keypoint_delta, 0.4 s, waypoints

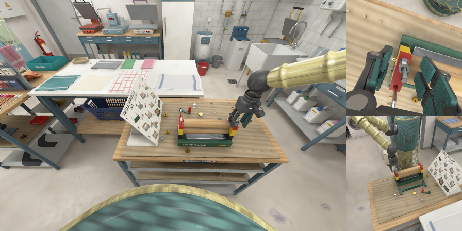R 331 475 426, -1 100 0, -100 -1 2, 50. Base. Camera 685, 0 71 70, 100 0 0

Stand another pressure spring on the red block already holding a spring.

R500494500496500500505500500 B500500500
